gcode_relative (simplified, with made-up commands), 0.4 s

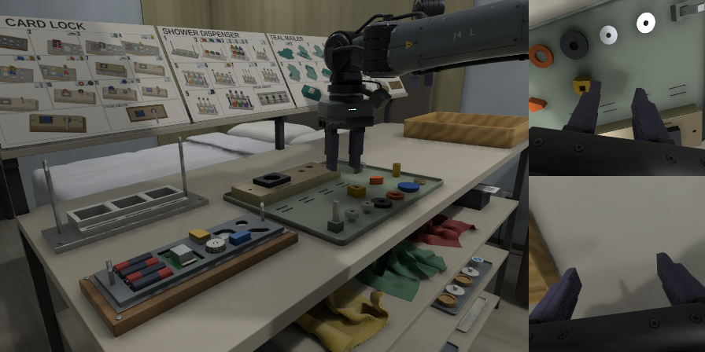R 428 -345 221, 0 0 -100, 0 100 0, 94. L 334 215 92, 1 1 -100, 46 89 1, 40. Base. Camera -42 778 271, 70 -65 -29, -69 -73 -3

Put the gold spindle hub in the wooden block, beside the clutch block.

T2 G91 G1 X0.6 Y-54.6 Z-19.6 A0.0 B0.5 C11.3 S39.8
